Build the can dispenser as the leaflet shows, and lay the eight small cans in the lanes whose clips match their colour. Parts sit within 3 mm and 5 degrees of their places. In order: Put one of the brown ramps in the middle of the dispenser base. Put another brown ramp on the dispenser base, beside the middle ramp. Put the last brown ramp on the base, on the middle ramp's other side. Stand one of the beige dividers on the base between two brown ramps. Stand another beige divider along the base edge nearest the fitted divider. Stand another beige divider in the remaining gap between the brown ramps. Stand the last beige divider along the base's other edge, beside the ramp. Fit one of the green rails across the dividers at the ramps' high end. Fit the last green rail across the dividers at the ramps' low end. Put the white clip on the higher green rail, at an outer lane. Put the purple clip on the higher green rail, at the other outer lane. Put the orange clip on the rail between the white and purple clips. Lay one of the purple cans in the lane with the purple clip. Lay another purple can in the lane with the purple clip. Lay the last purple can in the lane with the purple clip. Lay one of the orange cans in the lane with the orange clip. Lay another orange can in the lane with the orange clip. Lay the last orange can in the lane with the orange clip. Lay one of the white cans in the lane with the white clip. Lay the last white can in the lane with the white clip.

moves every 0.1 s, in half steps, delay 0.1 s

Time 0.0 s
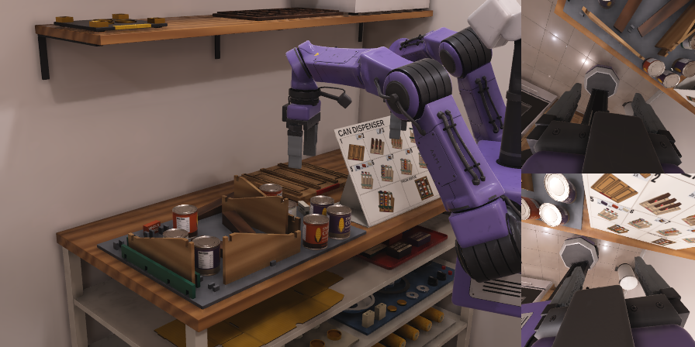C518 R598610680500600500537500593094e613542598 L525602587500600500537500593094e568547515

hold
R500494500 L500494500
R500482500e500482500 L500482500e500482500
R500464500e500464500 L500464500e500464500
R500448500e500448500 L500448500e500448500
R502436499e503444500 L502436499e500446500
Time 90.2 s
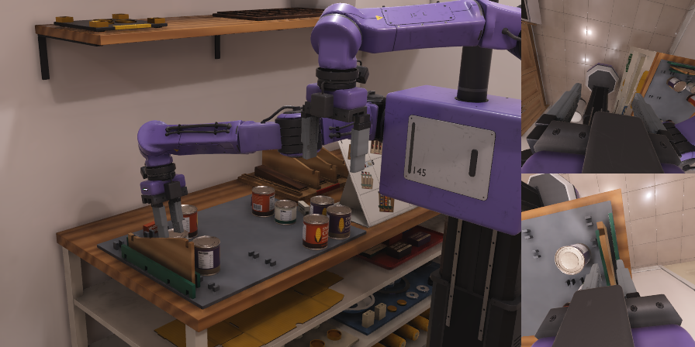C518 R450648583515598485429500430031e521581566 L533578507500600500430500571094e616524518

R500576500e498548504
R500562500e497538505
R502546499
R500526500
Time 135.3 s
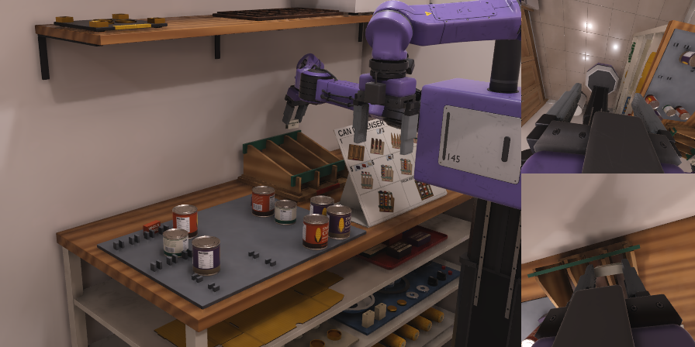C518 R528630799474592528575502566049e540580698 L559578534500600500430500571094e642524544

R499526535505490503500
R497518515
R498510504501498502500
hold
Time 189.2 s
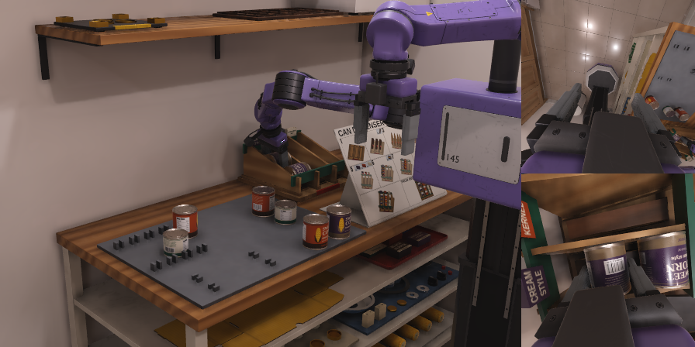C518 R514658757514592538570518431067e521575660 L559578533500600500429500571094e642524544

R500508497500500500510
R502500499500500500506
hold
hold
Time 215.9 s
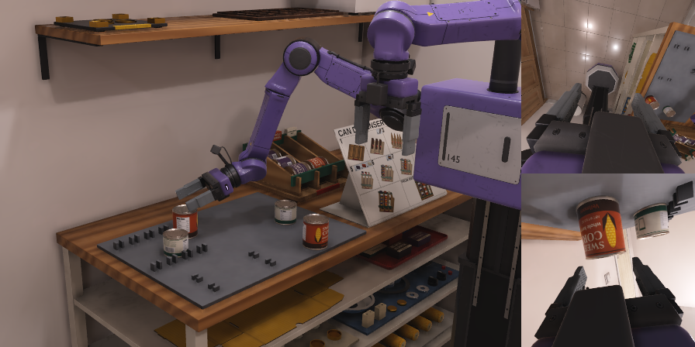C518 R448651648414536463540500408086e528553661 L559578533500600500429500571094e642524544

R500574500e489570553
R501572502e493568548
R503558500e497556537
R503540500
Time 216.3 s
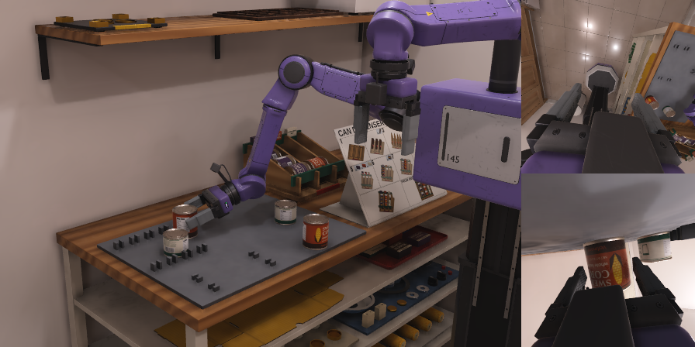C518 R448664648414535463540500408086e526565670 L559578533500600500429500571094e642524544

R502522499
hold
hold
hold
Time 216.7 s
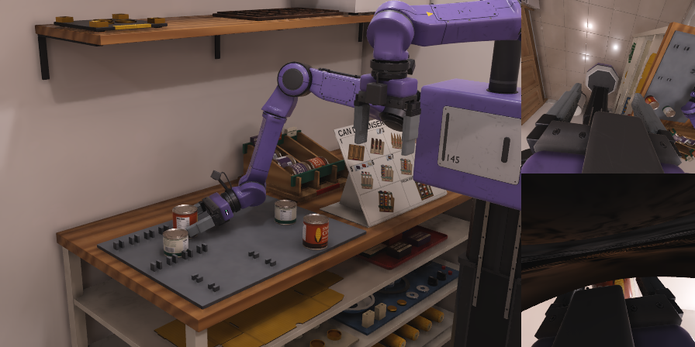C518 R448668648414536463540500408086e525570673 L559578533500600500429500571094e642524544

R500500500500500500460
R500500500500500500460
R500500500500500500460
R500500500500500500490
R500500500500500500490
R500500500500500500490
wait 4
R502474499
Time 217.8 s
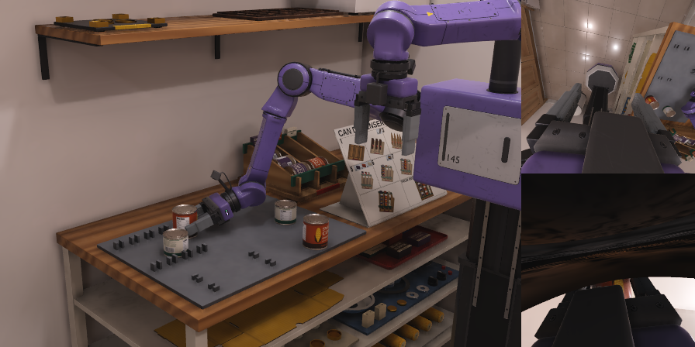C518 R448668648414536462540500408067e525570673 L559578533500600500429500571094e642524544

R502444499502500496500
R504404505506500492500
R513380518513500487500e532368442
R529374541519500482500e550360438
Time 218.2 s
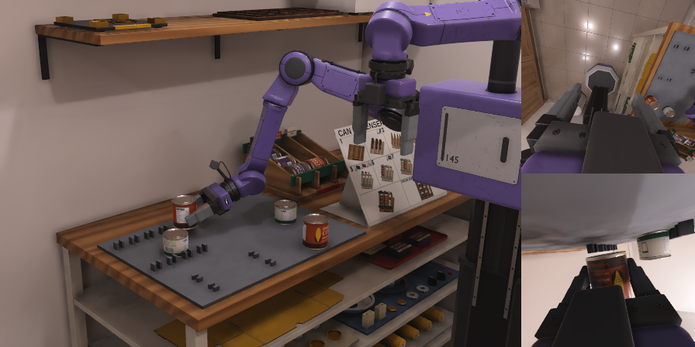C518 R449659648416540463540501409067e527562670 L559578533500600500429500571094e642524544

R542380566522500479500e562368443
R557404590524500475500e568392457
R565424610524498472500e564414465
R574448620526498468500
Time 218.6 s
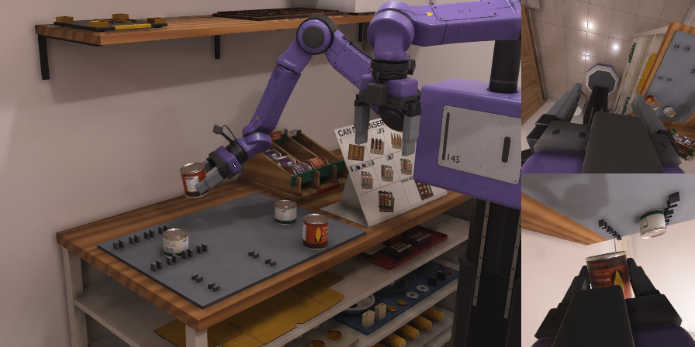C518 R456640659423555469542507409067e536539660 L559578533500600500429500571094e642524544

R579464627529498466500
R585478630532498463500e520474468
R588488630530496462500e503492466
R589496632531494459500e487508469
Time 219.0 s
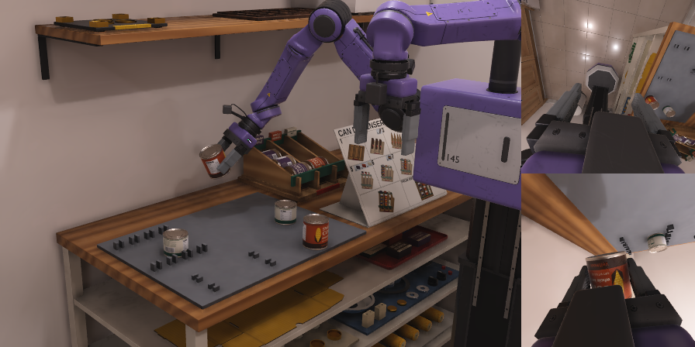C518 R470634681436574478545513412067e544530655 L559578533500600500429500571094e642524544

R589502632531494459500e476522478
R587504633529494457500e469530484
R590504633529492457500e464538494
R592502632528492456500
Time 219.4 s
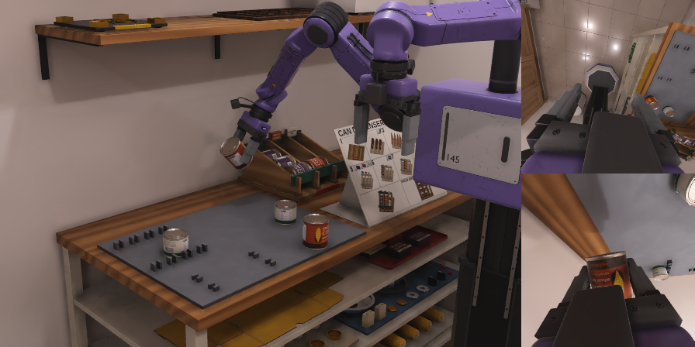C518 R485635704457590490552516416067e541532651 L559578533500600500429500571094e642524544

R592500632528492456500
R592500632527492457500
R592500632525492455500e463556534
R592498632522492458500e465560542
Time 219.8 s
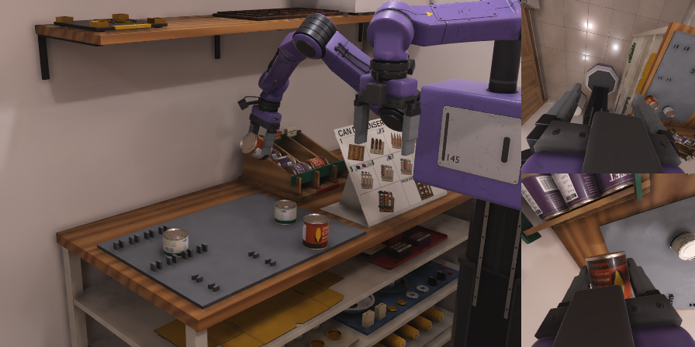C518 R501635726482598504561514422067e535540654 L559578533500600500429500571094e642524544

R592496632521492459500e468564550
R592496632521492462500
R590496630519492463500
R588494627516494466500
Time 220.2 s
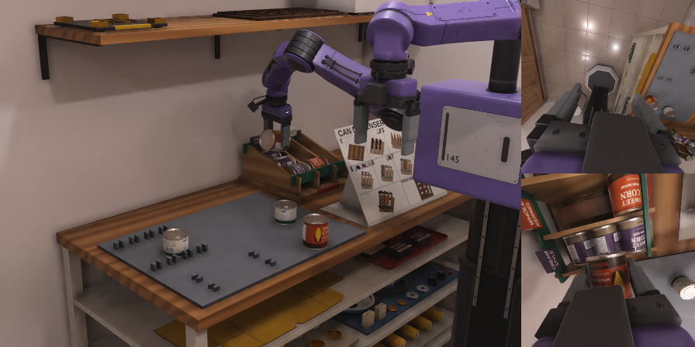C518 R516636749506599515567508426067e529550662 L559578533500600500429500571094e642524544

R584494623514494470500
R573500606512496477500
R559508584509496482500
R538518555507498489500
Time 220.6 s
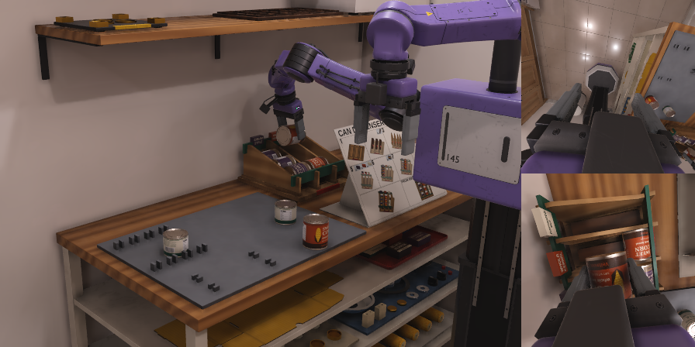C518 R530636769521595523570501429067e530560675 L559578533500600500429500571094e642524544

R524522532504498492500
R512518514
hold
hold
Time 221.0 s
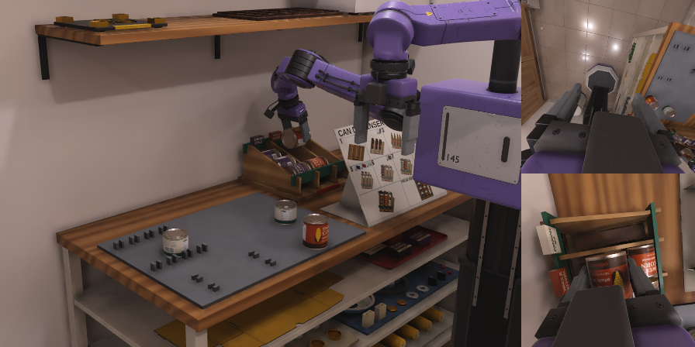C518 R533639775526593525571499429067e531565681 L559578533500600500429500571094e642524544

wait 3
R502496499
R502494496
hold
hold
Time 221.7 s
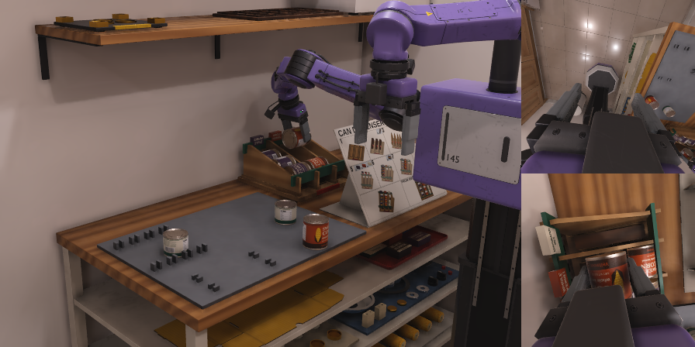C518 R534639775526593525571499429067e531565681 L559578533500600500429500571094e642524544

hold
hold
R501500502503498500500
R500504503
R501520502
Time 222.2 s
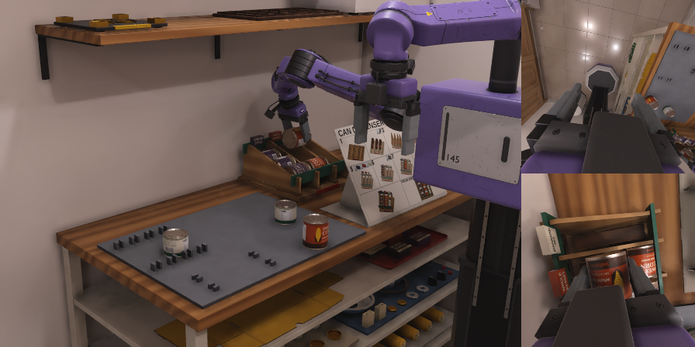C518 R534639775525593525571500430067e531565681 L559578533500600500429500571094e642524544

R500538500
R502558499
R500568500
R499570498
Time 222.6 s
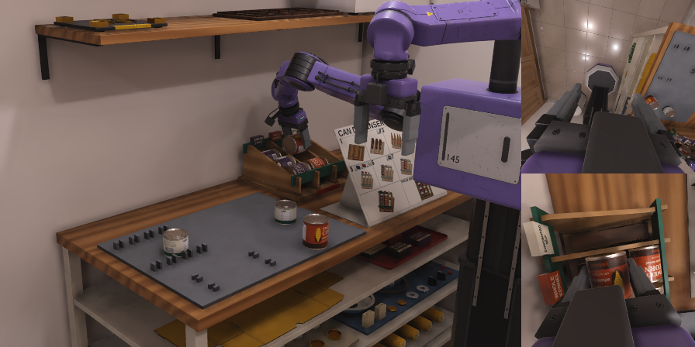C518 R534647775525593526571500430067e531567682 L559578533500600500429500571094e642524544

R499568498
R499554498
R502538499
R502518499
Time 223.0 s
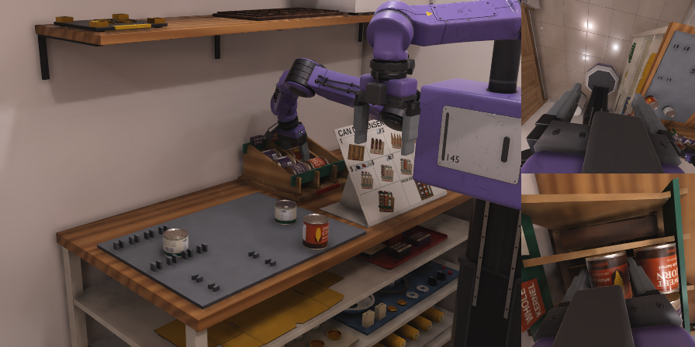C518 R534658775526593526571500430067e531571685 L559578533500600500429500571094e642524544

R502508499501500502510
R500502497501500502506
hold
R500500500
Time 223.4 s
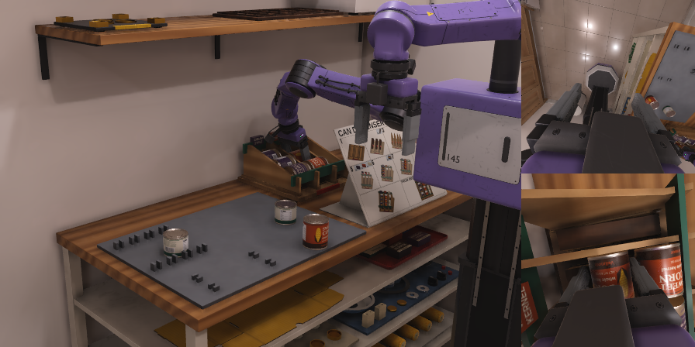C518 R534660775525593526571501430073e531572686 L559578533500600500429500571094e642524544

hold
R500498500
R500492500
R500470500
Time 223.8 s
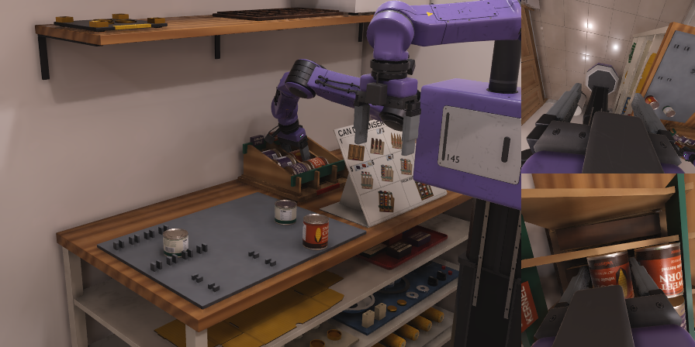C518 R534660775525593526571501430073e531572686 L559578533500600500429500571094e642524544

R500446500
R501420502
R501408502
R499412490497498497500
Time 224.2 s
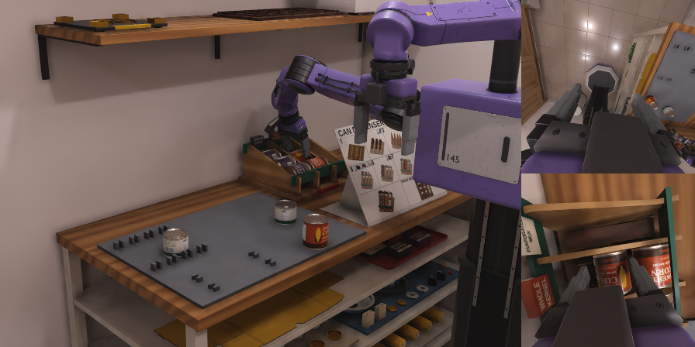C518 R534650775525593527571501430073e531569684 L559578533500600500429500571094e642524544

R491428471493496495500
R479454434487490490500e485470450
R467476398480484488513e481468433
R457492367472478485500
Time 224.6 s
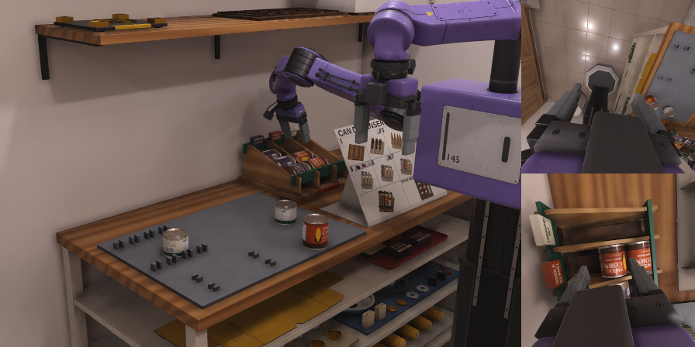C518 R532639769527594523574496433073e530563678 L559578533500600500429500571094e642524544

R454498351465474480500
R458500343458468478500
R463502340452464480500
R469502338446462482500
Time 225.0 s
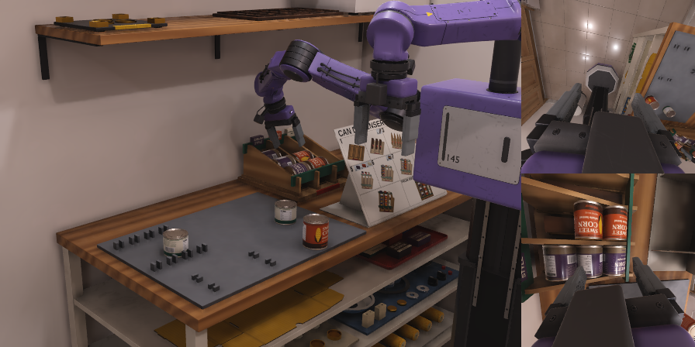C518 R524638743534593509582475449086e527557665 L559578533500600500429500571094e642524544

R477500337442462483500
R484498337438460484500e514464470
R492496335434460487500
R501496333431460492500
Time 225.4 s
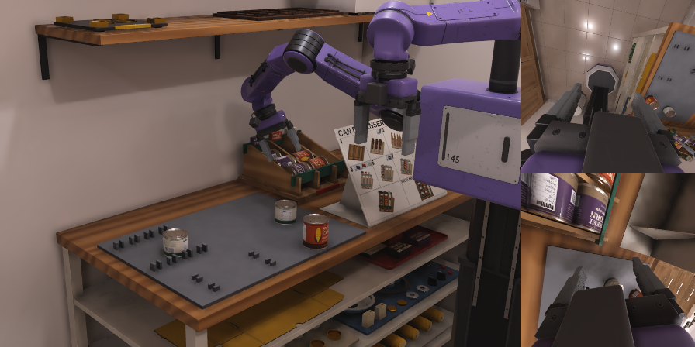C518 R520638716543589488587455481086e529550657 L559578533500600500429500571094e642524544

R510496333429460496500
R519496336428462500500
R528494336427466503500
R536492337430470506500e528464505
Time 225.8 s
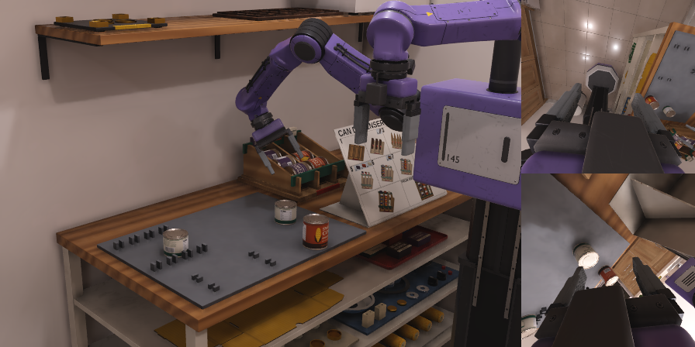C518 R522638687551578464586454522086e533543655 L559578533500600500429500571094e642524544

R542492340432472509500
R548492343436476511500
R554496346441480513500
R556504352448484512500
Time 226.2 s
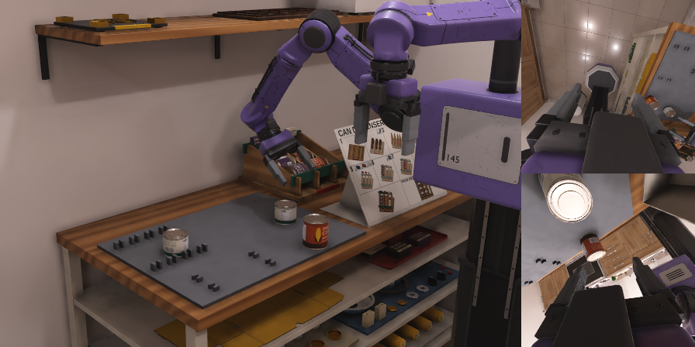C518 R529636660555563445582473550086e538536655 L559578533500600500429500571094e642524544

R555516363455488511500e505496512
R546536386464492509500e486518514
R535552417471494509500e471536519
R519556451480496507500e467546523
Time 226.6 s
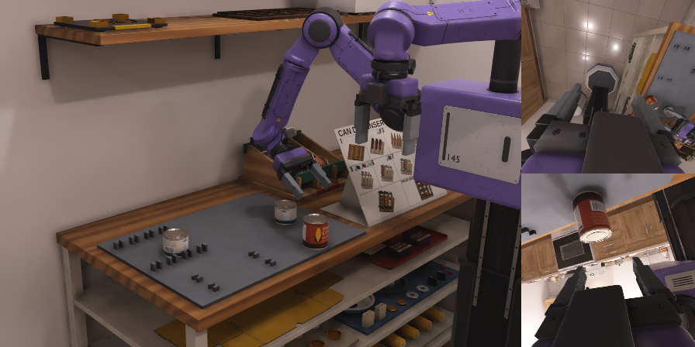C518 R538640637555551434579493561086e539535657 L559578533500600500429500571094e642524544

R509548477485498504500e471542519
R502530493e482526513
hold
hold
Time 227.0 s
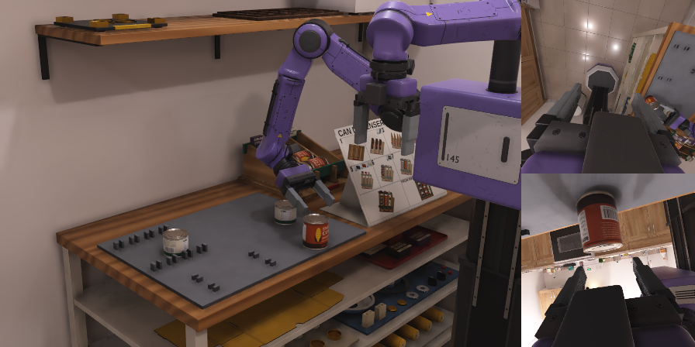C518 R540647633555547431578500563086e534542660 L559578533500600500429500571094e642524544

hold
hold
hold
hold
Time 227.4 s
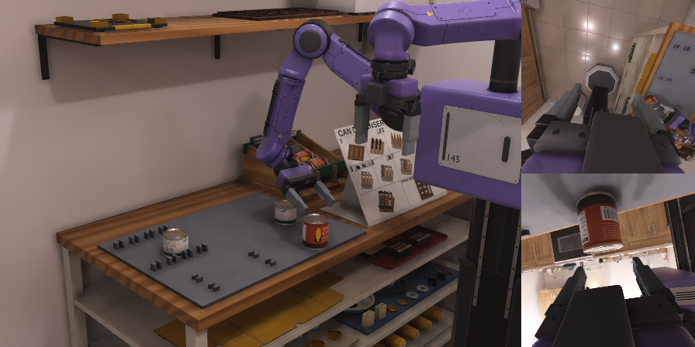C518 R540648633555547431578500562086e534542661 L559578533500600500429500571094e642523544

hold
R498502501
hold
hold
hold
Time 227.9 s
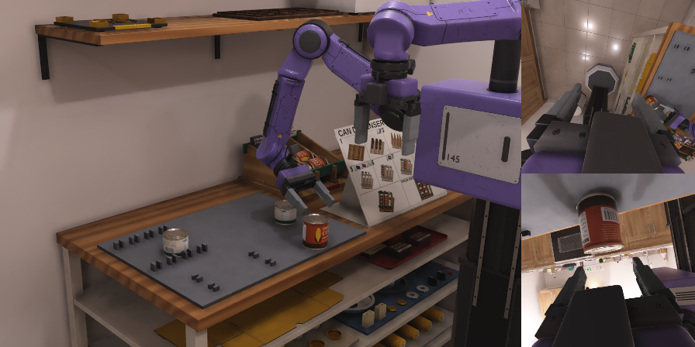C518 R540648633555547431578500562086e534542661 L559578533500600500429500571094e642523544

R500518497
R500538497
R500558497
R497568500
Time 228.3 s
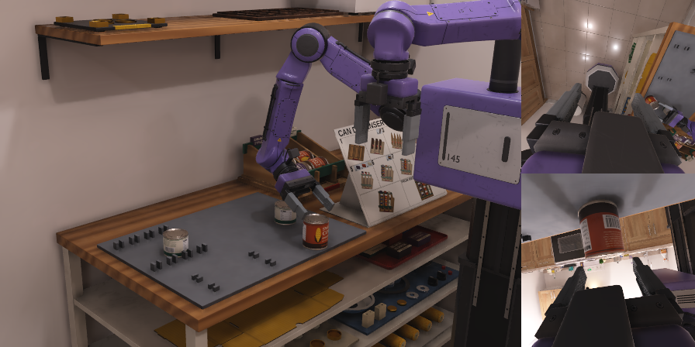C518 R540652633555547431578500562086e532545661 L559578533500600500429500571094e642523544

R498570501
R498568501
R501554502
R502540499
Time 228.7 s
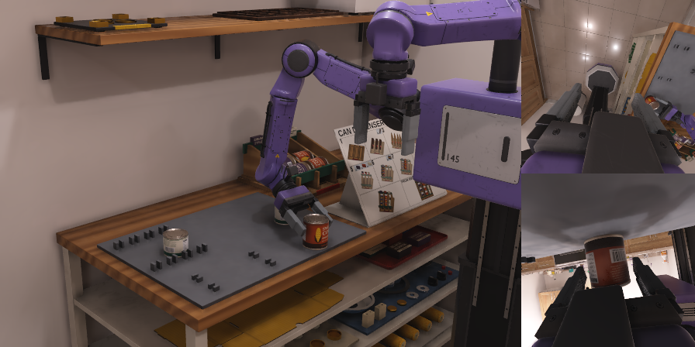C518 R539664633555547431578500563086e528555665 L559578533500600500429500571094e642523544

R500522500501502502500
hold
hold
hold
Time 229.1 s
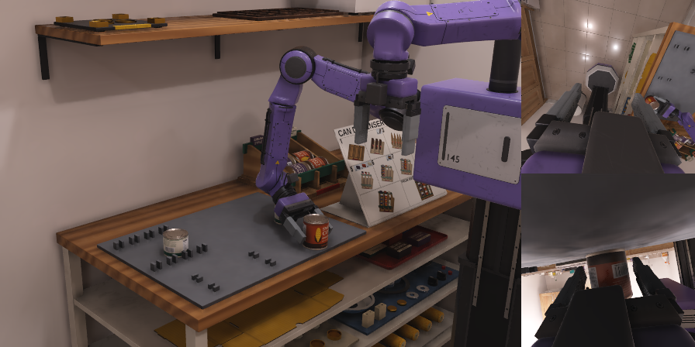C518 R539668633555547431579500562086e526560667 L559578533500600500429500571094e642523544

hold
R502500499500500500460
R502500499500500500460
R502500499500500500460
R502500499500500500490
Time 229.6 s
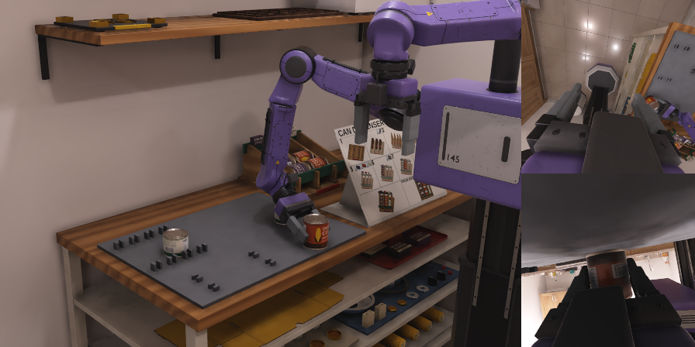C518 R539668633554547431579500562067e526560666 L559578533500600500429500571094e642523544

R502500499500500500490
R502500499500500500490
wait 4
R500472500
R500440500504500499500
R501400510513502494500
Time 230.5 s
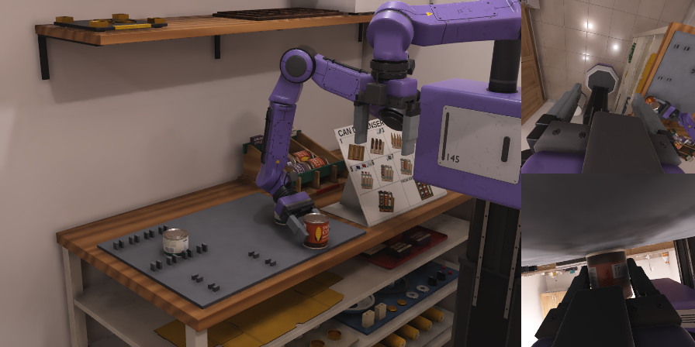C518 R539666633554547431579500562068e526559666 L559578533500600500429500571094e642523544

R500376526525504490500
R499372555535506486500e564386433
R498380585541508484500e566404435
R494404614547512482500e550436445
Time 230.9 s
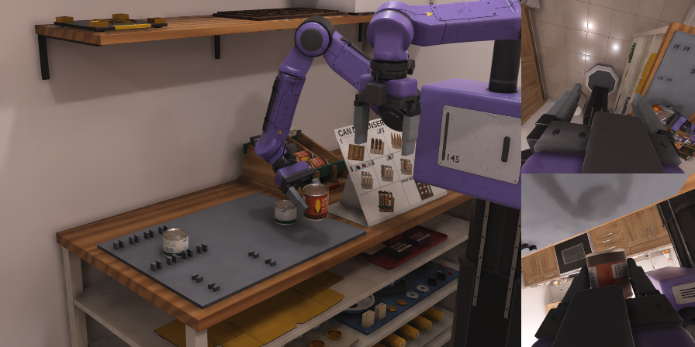C518 R539646639555555438580486558068e535540657 L559578533500600500429500571094e642524544

R492426634551514481500e533464455
R489450650556516482500e511490463
R490466657560518484500e493508470
R491480661564522489500e478522477
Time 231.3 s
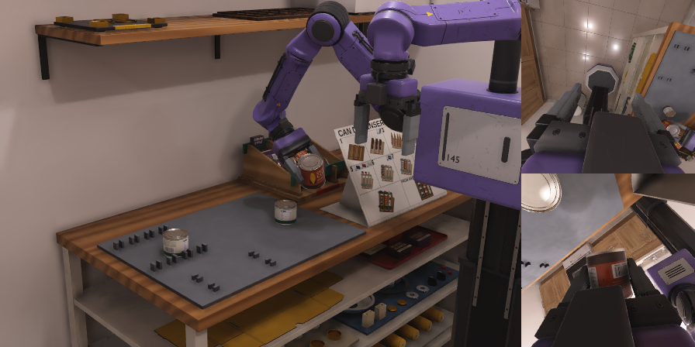C518 R537633662556567451582462543068e542531649 L559578533500600500429500571094e642524544

R491490664566524489500
R489498665567526493500
R489502665569528495500
R488502666568530501500
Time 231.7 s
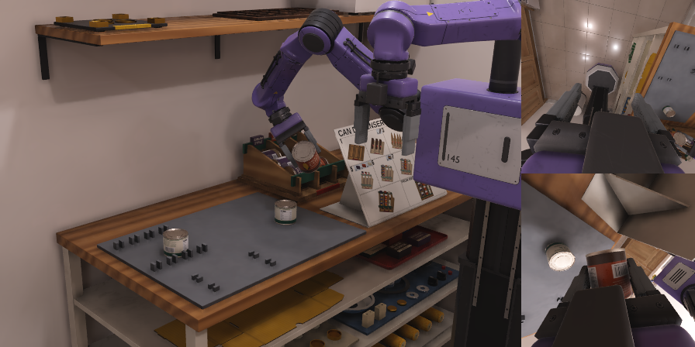C518 R535632690554579471584447512068e537536646 L559578533500600500429500571094e642524544

R488502666568532503500
R488502666566532507500
R488500666565532509500
R488500666561532514500
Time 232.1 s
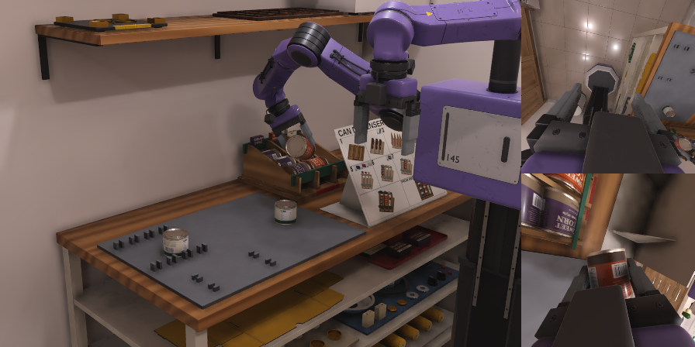C518 R533632718549587494584451475068e531545650 L559578533500600500429500571094e642524544

R488498666558530517500e475558555
R488498666554530518500
R488498666551528517500
R488498664545526520500
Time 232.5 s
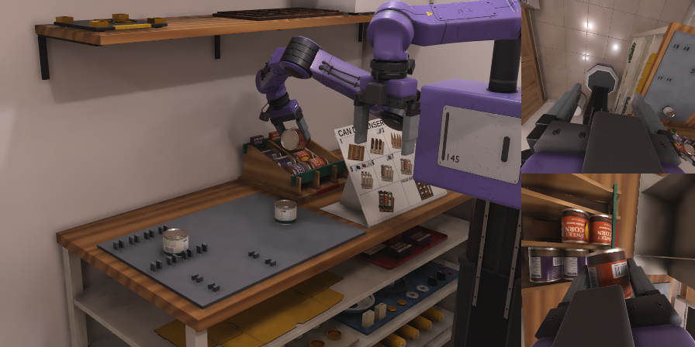C518 R530632746541590514579472446068e527554660 L559578533500600500429500571094e642523544

R490498657539522519500
R490502635531516516500
R493510610525512511500
R495520575518508509500
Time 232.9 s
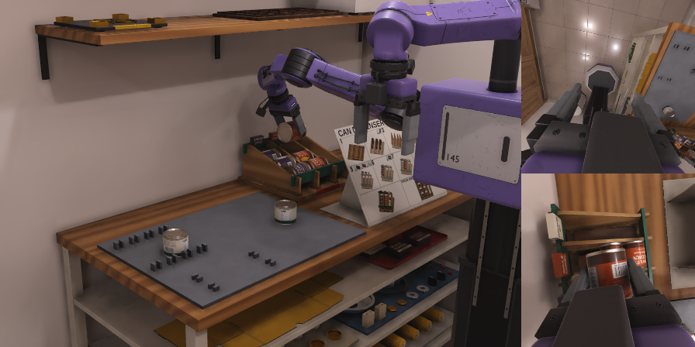C518 R528633772535589528573493432068e528563675 L559578533500600500429500571094e642523544

R497524544
R498518520507502505500
R501508507
hold
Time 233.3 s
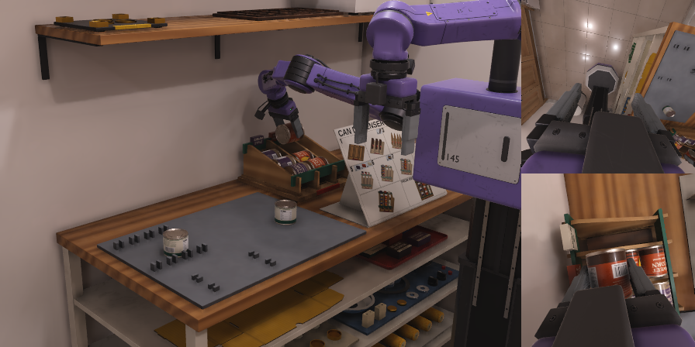C518 R528637780533588533571500430068e530568682 L559578533500600500429500571094e642523544

hold
hold
hold
hold
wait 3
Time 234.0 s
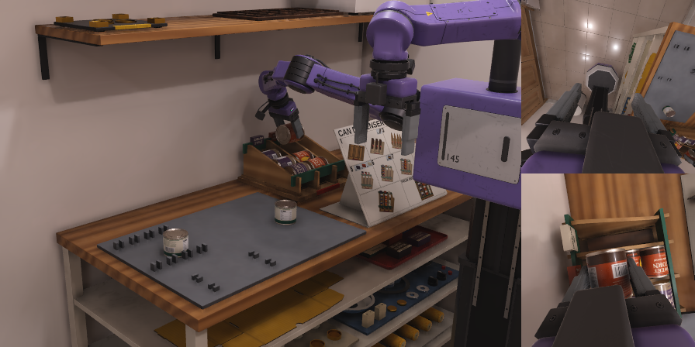C518 R528637780533588533571500430068e530569682 L559578533500600500429500571094e642523544

R503498497
R503504497502500499500
R502526499
R502548499
R502558499
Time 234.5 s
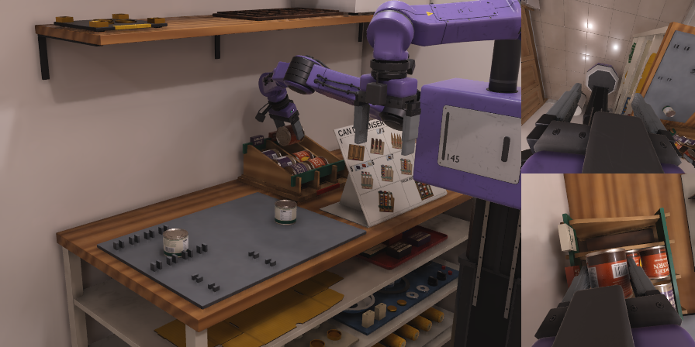C518 R528640780533588534571500430068e530569682 L559578533500600500429500571094e642523544

R502550499
R500530500
R502512499500500500510
R502502499500500500504
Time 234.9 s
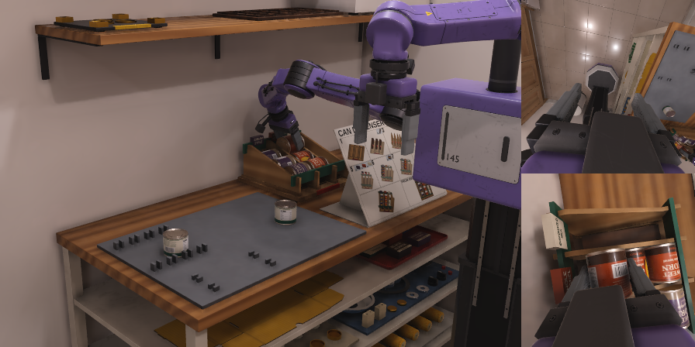C518 R528648780534588534571500430068e530572684 L559578533500600500429500571094e642523544

hold
hold
R506500495498500501504
hold
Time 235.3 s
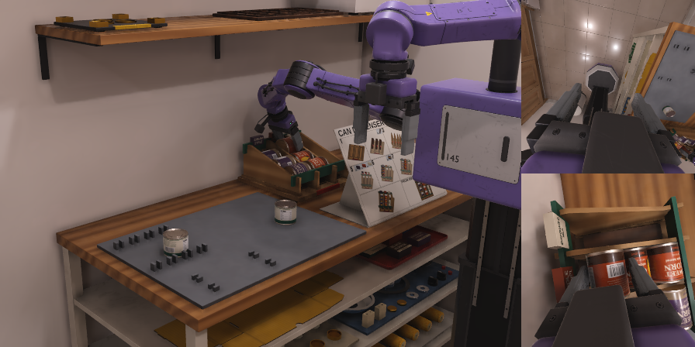C518 R528648780533588534571501430073e530573684 L559578533500600500429500571094e642523544

R505498496500500500504
R505500496499500498500
R503500497499500498504
hold
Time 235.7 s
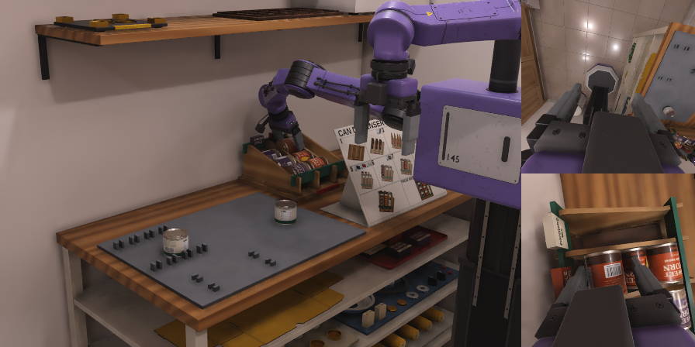C518 R528648780533588534571501430087e530572684 L559578533500600500429500571094e642523544

hold
hold
R503492497
R503470497
R503446497
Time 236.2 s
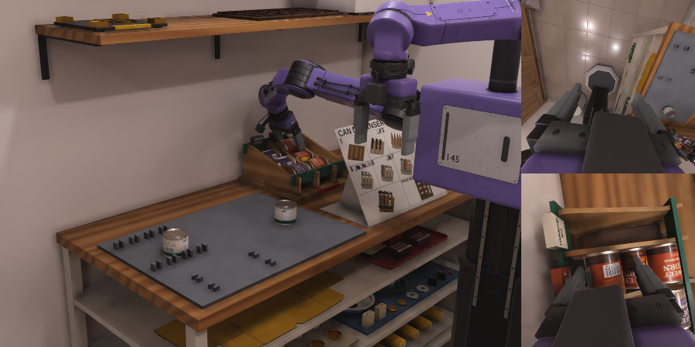C518 R528648780533588534571501430086e530572684 L559578533500600500429500571094e642523544

R503426500
R499422496499498498500
R488434473497488497500
R472452445496474495496
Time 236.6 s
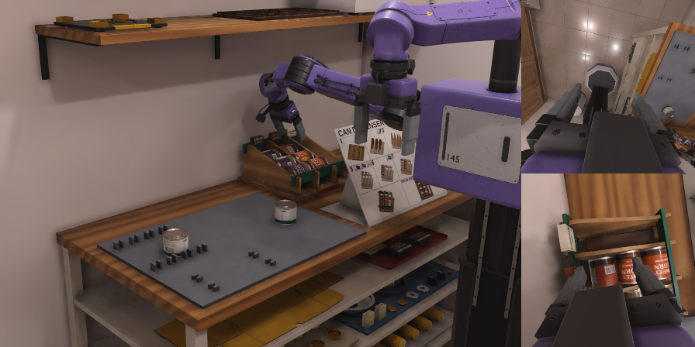C518 R528637780533588534571500430086e530569682 L559578533500600500429500571094e642523544

R454474408494456492500
R441490382491442489500e475452380
R435498369491430486500
R437502371493424482500
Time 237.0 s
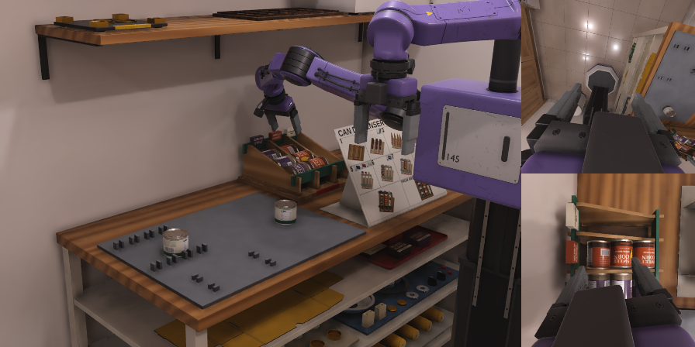C518 R522631767528588538585496448082e526560667 L559578533500600500429500571094e642523544

R440500378495422481500
R442502384495420478500
R445500390496422477500
R447500396500422474500
